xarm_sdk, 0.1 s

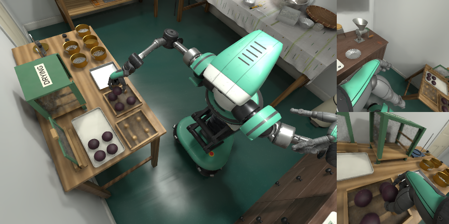R 564 -414 65, 23 22 -95, 70 -71 1, 34, tips 16 13 124, 15 79 125, 6 45 65, -10 42 58, -21 41 52. L 244 286 432, 45 -63 -63, -66 -72 24, 96, tips 15 12 123, 21 -106 124, 4 -106 125, -13 -107 122, -28 -104 102. Base. Camera 726 228 891, -34 -38 -86, -82 57 8
right.set_servo_cartesian([564.0, -414.1, 65.2, 179.7, -18.8, 44.6])
right.set_gripper_position(299)
right.move_thumb(15.6, 12.9, 124.2)
right.move_index(15.2, 78.7, 125.1)
right.move_middle(6.5, 44.7, 64.5)
right.move_ring(-9.6, 41.6, 57.7)
right.move_little(-21.4, 40.9, 52.5)
left.set_servo_cartesian([243.9, 285.8, 432.5, 159.3, -47.4, -26.9])
left.set_gripper_position(850)
left.move_thumb(15.0, 12.0, 123.1)
left.move_index(21.1, -105.6, 124.2)
left.move_middle(3.9, -106.2, 125.3)
left.move_ring(-12.6, -106.9, 121.5)
left.move_little(-28.2, -104.4, 102.2)
base.move(0.0, 0.0, 0.0)

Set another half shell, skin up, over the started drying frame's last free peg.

right.set_servo_cartesian([527.4, -422.5, 56.9, 180.2, -18.5, 44.4])
right.set_gripper_position(163)
right.move_thumb(16.0, 20.3, 123.5)
right.move_index(16.2, 72.7, 124.5)
right.move_middle(6.5, 44.8, 64.5)
right.move_ring(-9.7, 41.1, 58.3)
right.move_little(-21.0, 41.0, 52.4)
left.set_servo_cartesian([243.9, 285.9, 432.3, 159.3, -47.5, -26.9])
base.move(0.0, -0.2, 0.0)
